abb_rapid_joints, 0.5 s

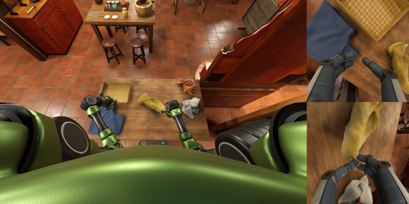R joints -17 -13 102 2 -96 12, 417 -130 923, 52 5 -85, 85 8 53, 0, tips 0 -9 143, 12 6 145, -12 3 146. L joints 33 -11 116 43 -94 97, 408 337 1032, 14 3 -99, 58 -82 6, 19, tips 0 19 146, 12 -17 146, -12 -18 146. Torso joints 830. Base. Head 0 66. Camera 92 0 1813, 41 0 -91, 0 -100 0
T_ROB_R: MoveAbsJ [-17.0,-13.3,101.5,1.7,-96.3,11.9], vmax, fine, tool0;
T_ROB_R: g_MoveTo 0.0;
T_ROB_R: Set_thumb [0.0,-8.8,142.5];
T_ROB_R: Set_index [11.5,6.3,144.9];
T_ROB_R: Set_middle [-11.5,3.4,146.3];
T_ROB_L: MoveAbsJ [33.3,-11.1,116.1,43.1,-94.0,97.0], vmax, fine, tool0;
T_ROB_L: g_MoveTo 19.4;
T_ROB_L: Set_thumb [0.0,18.8,145.6];
T_ROB_L: Set_index [11.5,-17.4,146.4];
T_ROB_L: Set_middle [-11.5,-18.0,146.3];
Set_torso [830.1];
Set_base [0.0,0.0,0.0];
Set_head [0.0,65.8];

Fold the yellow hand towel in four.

T_ROB_R: MoveAbsJ [-4.7,-16.6,96.7,-0.1,-98.5,-0.6], vmax, fine, tool0;
T_ROB_R: Set_thumb [0.0,18.5,125.3];
T_ROB_R: Set_index [11.5,-15.6,133.0];
T_ROB_R: Set_middle [-11.5,-21.5,131.1];
T_ROB_L: g_MoveTo 19.7;
T_ROB_L: Set_thumb [0.0,19.1,145.7];
T_ROB_L: Set_index [11.5,-17.8,146.5];
T_ROB_L: Set_middle [-11.5,-18.3,146.4];
Set_base [0.1,-0.1,0.0];
Set_head [0.1,65.8];
